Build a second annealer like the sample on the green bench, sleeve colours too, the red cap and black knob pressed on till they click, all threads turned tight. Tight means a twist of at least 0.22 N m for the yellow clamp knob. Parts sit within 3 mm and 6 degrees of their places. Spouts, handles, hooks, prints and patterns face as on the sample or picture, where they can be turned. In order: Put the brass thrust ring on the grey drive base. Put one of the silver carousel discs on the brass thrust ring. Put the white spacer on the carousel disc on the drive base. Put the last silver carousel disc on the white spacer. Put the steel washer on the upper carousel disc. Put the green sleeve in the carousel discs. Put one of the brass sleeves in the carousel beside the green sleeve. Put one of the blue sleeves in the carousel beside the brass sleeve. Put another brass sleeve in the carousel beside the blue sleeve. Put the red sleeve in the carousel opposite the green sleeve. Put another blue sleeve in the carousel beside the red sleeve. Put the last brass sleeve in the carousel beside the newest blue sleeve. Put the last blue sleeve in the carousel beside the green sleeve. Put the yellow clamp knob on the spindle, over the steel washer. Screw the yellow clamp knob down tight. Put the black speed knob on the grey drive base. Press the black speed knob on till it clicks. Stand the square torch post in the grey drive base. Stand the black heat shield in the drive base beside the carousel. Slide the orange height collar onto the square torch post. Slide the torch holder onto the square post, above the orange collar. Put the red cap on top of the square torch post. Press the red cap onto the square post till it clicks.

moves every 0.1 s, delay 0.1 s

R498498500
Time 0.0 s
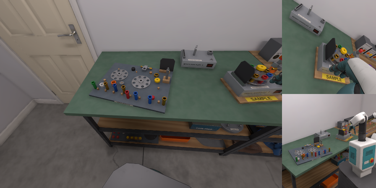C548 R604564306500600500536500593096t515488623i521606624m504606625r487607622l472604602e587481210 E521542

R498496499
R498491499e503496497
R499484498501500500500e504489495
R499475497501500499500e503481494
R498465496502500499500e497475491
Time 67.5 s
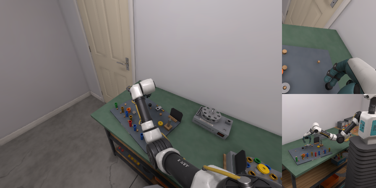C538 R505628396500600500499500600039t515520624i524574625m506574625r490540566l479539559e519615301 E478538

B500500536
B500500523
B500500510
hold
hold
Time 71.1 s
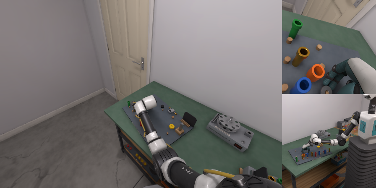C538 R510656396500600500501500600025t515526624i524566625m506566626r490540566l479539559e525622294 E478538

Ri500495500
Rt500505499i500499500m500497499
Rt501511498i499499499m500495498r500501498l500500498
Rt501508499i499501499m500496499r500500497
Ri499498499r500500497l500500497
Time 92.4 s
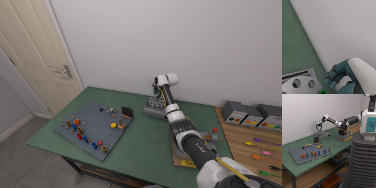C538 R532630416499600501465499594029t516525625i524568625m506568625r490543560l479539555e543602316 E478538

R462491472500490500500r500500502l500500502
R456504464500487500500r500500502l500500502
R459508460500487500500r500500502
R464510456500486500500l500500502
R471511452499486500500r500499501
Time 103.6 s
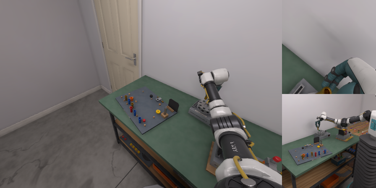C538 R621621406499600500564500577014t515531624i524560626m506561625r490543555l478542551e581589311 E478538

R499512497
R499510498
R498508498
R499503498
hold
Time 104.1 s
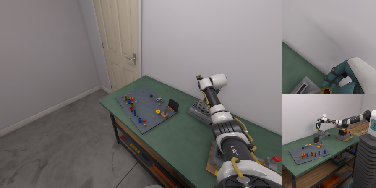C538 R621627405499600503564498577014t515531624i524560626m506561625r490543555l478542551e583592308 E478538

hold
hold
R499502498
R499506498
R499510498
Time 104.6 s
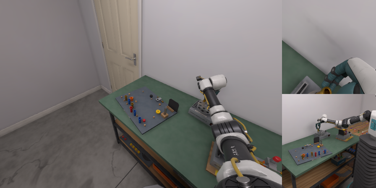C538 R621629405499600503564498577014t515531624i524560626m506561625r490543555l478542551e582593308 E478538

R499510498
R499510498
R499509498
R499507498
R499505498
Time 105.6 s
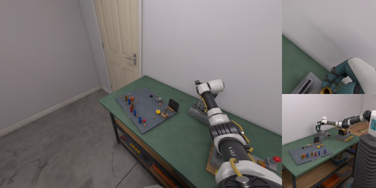C538 R621636405499600503564498577014t515531624i524560626m506561625r490543555l478542551e581595307 E478538

Rt502509498i498493498m500495498
Rt500503499i499498499m500498499
R499498498501499500500t500499500i500501500m500501500
Rt500497500i500503500m500503500
R499497498t500495500i500505500m500505500
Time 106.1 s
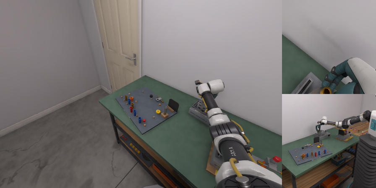C538 R621636405499600504563498577017t516530624i524562626m506562625r490543555l478542551e581595307 E478538

R499492498t499494500i500507499m500506500r500498504l500499504
R498485498t499492500i500507499m500506500r500499503l500499503
R492473496500499499500t500496500i500505500m500505500r500498507l501498506
R482466493500496499500r500499504l500500503
R466472489500491500500m500501500r500500504l500500503
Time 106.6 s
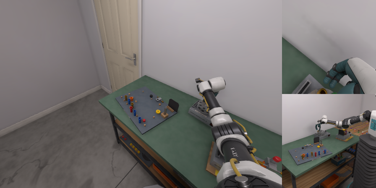C538 R620630405500600504563497578033t515522624i524570625m507571625r490541561l478540556e583594306 E478538

R452486485499486500500t500501500r500500502l500500502
R443498483499484500500r500500502
R441502483499483500500r500500502
R440503483499483501500r500500502l501500501
R441504484499483501500r500499501
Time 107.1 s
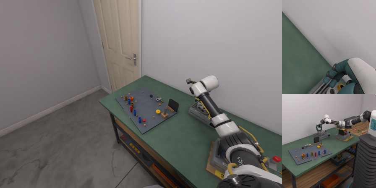C538 R597626399500600503544497590033t515523624i524571625m507571625r490541565l478540558e589598297 E478538

R440503484499483501500r500499501
R440503484499483500500l500499501
R440503484500483500500
R441504484500484500500
R442503484499484500500
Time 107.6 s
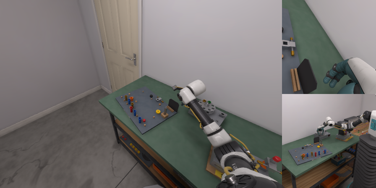C538 R569628392499600502518498598033t515523624i524571625m507571625r490540566l478539560e585607293 E478538

R441502484499483500500
R441502484499483500500
R441503484500483500500
R441503484500483500500
R441503484500483500500
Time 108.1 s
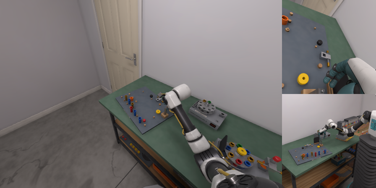C538 R542630384500600501491499600033t515523624i524571625m507571625r490540566l478539560e568618292 E478538

R441503484499484500500
R441503484500484500500
R441503483500483500500
R443503483500483500500
R446504484499485500500
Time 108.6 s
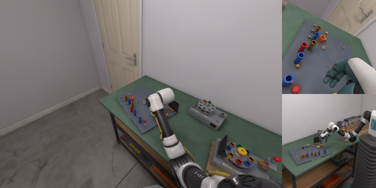C538 R515632377500600501464499593033t515523624i524571625m507571625r490540566l478539560e542626290 E478538

R453506486500487499500
R468509491500491500500
R484511495500495500500
R496509498
hold
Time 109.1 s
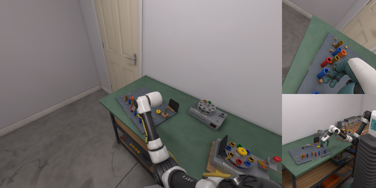C538 R499636373500600500450500586033t515523624i524571625m507571625r490540566l478539560e525626286 E478538

hold
hold
hold
R498503499
R499509500
R499517500
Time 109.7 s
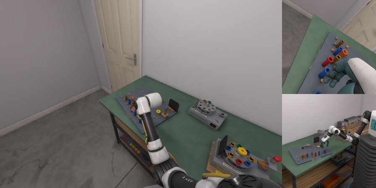C538 R499638373500600500450500586033t515523624i524571625m507571625r490540566l478539560e525627285 E478538

R500520499
R499520499
R499515499
R499508499
hold
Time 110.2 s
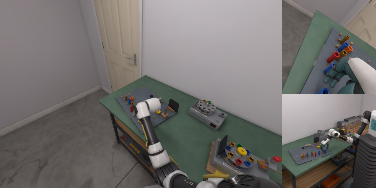C538 R498647374500600500450500586033t515523624i524571625m507571625r490540566l478539560e526628282 E478538

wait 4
R500499499
hold
hold
Rt500504500i499494500m500495500
hold
Rt500504500i500494500m500495500
Rt500503500i500494500m500495500
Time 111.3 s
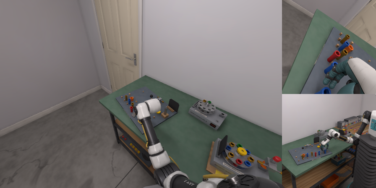C538 R499647374500600500450500586026t515526624i524566626m507567625r490540566l478539560e526629282 E478538

Rt500503500i500494500m500495500
Rt500503500i500494500m500495500
Rt500504500i500494500m500495500
Rt500499500i500499499m500495500
Rt500503500i499497499m500499500
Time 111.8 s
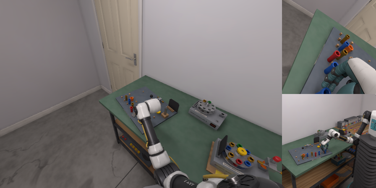C538 R499647374500600500450500586017t515528624i524559626m507561626r490540566l478539560e526629282 E478538

Rt501509498i499495498m500498498r500500499l501501499
Rt501515496i499493498m499496497r500500497l501500497
Rl501500497
Rt501514496i498492498m499494498r500500497l501500497
R500498499i498491497m500494498r500500497l501500497
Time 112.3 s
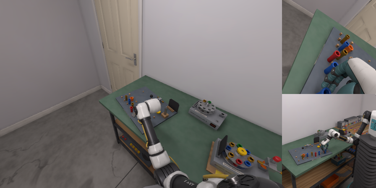C538 R499647374500600500450500586015t515530624i524559626m506559625r490540564l479539557e526629282 E478538

R500494499r500500497
R500489499r500500497l500500498
R500477500t502514496r500500497l500500498
R501464499l500501498
R506452501500501500500t503515496i498491497r500501498
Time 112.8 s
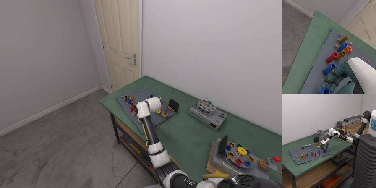C538 R499644374500600500450500586014t514530624i524558626m506559625r490540559l479539554e526628283 E478538

R514446503500502500500
R527450506500504500500r500501499l500501499
R539460509500505500500
R549473511500506500500t502515496r499501499
R555484513500507500500
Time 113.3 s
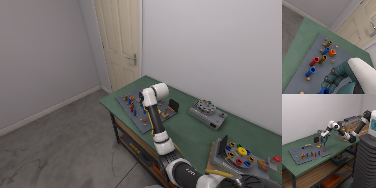C538 R508623376500600500453500588014t515530624i524559626m506559625r491541557l479541552e533623294 E478538

R558492514500508500500r499501499l500501499
R557497514500508500500
R557498514500508500500
R557499513500507500500r500502499
R558499514500507500500
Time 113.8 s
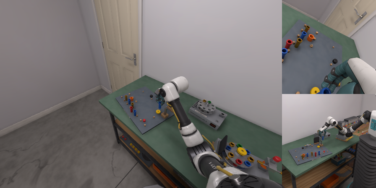C538 R534619383500600500464500593014t515530624i524559626m506559625r490542556l478542551e564615298 E478538

R558499514501508500500
R557499514501508500500
R557498514501508500500
R557498514500508500500
R556498514500508499500
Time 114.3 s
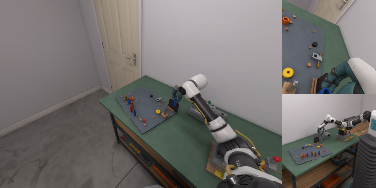C538 R562620390500600500476500597014t515530624i524559626m506559625r490543556l478542551e590600294 E478538

R557499514500508499500
R557499514501507499500
R557499514501507500500
R558498514500507500500
R556498514500508500500
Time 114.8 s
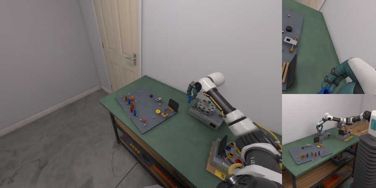C538 R589620397500600500488500599014t515530624i524559626m506559625r490543556l478542551e598589294 E478538

R552498513500507499500
R541499510501506499500
R528499506500504499500
R515499503
R506498500500501499500
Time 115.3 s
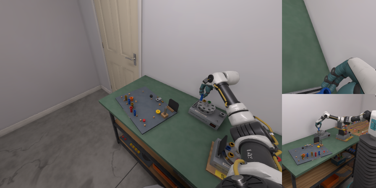C538 R611620402499600500499500600014t515530624i524559626m506559625r490543556l478542551e594586301 E478538

hold
hold
hold
hold
R499501499501500501500
R499505499501500503500
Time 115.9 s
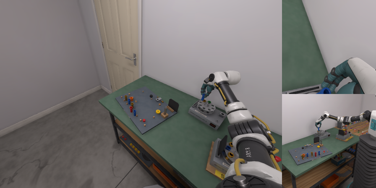C538 R613620403500600500500500600014t515530624i524559626m506559625r490543556l478542551e593586302 E478538

R499510498501500503500
R499512498500500503500
R499511498
R499508498
R499505498
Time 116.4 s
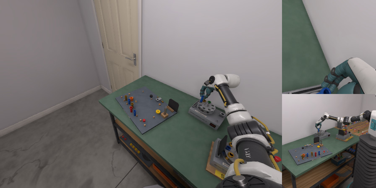C538 R613625403496600501500499600014t515530624i524559626m506559625r490543556l478542551e593587302 E478538

R499504498
R499502498
hold
hold
hold
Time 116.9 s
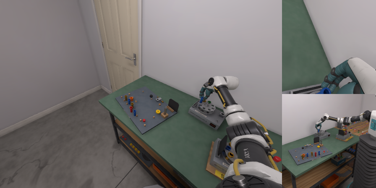C538 R613627403496600501500499600014t515530624i524559626m506559625r490543556l478542551e592588302 E478538

hold
hold
hold
R498497498
hold
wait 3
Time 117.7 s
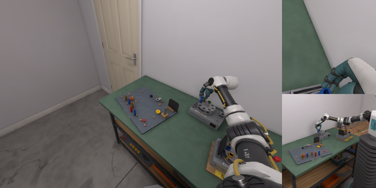C538 R613627403496600501500499600014t515530624i524559626m506559625r490543556l478542551e593588302 E478538

R499502498
R499507498
R499511498
R499511498
R499509498
R499508498
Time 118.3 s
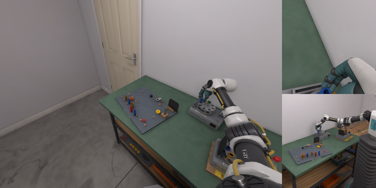C538 R613631403496600501499499600014t515530624i524559626m506559625r490543556l478542551e592589302 E478538

R499507498
R499506498
R499502499501500500500
hold
R499498498
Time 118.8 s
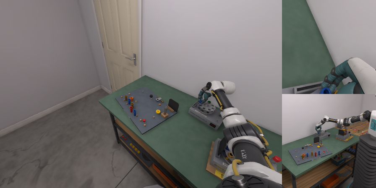C538 R613635403496600501500499600014t515530624i524559626m506559625r490543556l478542551e591590302 E478538

hold
hold
hold
R499498498500499500500t501508498i499495498m500498499
Rt500499500i500499500m500499500
Rt500498500i500502500m500502500
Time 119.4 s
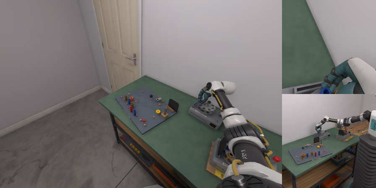C538 R613635403496600501499499600015t515530624i524559626m506559625r490543556l478542551e591590302 E478538

R499497498t500496500i500504500m500504500
R499492498t500495500i500510500m500508500r500499502l500499501
R496485498t500499500i500505500m500503500
R486479499t500499500i499506500m500505500r500498506l501498505
R473478499500498500500i499502499r500499504l501499503
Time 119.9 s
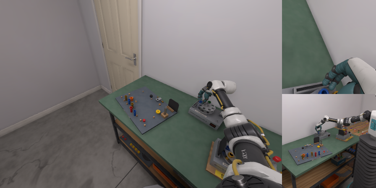C538 R613633403496600501499499600027t515524624i524567626m506566625r490542557l478541551e591590302 E478538

R458485500500496499500r500497504l501499506
R447494501500494499500r500498504
R440502501500493500500l500499504
R439503502500493500500l500500502
R439503502500493500500r500501501
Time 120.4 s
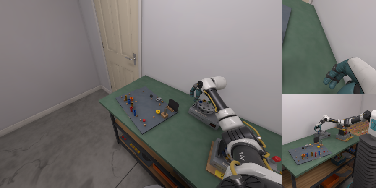C538 R594629404497600501492499600029t515524624i523569625m506568625r490539564l479539558e589594301 E478538

R439502502500493499500r500501501
R440502502500493499500r500501501
R439502502500493500500
R440503502500493500500
R440503501500493500500
